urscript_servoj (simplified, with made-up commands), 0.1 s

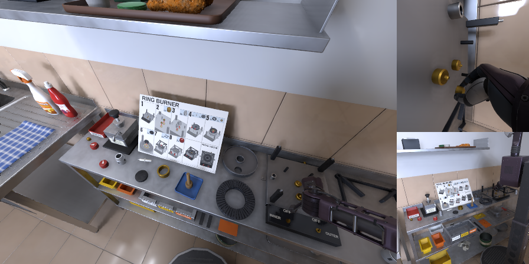R joints 31 71 -79 101 -6 -64 62, 402 -454 52, 0 -69 -72, 100 0 0, 6, tips 14 27 104, 13 54 105, 5 38 53, -9 36 47, -18 35 43. Torso joints 811. Base. Camera 129 1 681, 67 4 -74, 5 -100 0
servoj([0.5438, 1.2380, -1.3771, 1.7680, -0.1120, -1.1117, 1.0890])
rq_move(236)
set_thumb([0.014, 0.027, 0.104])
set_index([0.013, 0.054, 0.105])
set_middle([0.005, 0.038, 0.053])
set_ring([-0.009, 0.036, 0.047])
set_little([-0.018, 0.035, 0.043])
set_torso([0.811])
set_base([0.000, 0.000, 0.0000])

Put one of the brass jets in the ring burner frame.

servoj([0.5421, 1.2336, -1.3780, 1.7654, -0.1186, -1.1193, 1.0886])
rq_move(255)
set_thumb([0.015, 0.038, 0.101])
set_index([0.015, 0.043, 0.102])
set_middle([0.005, 0.037, 0.053])
set_ring([-0.009, 0.035, 0.047])
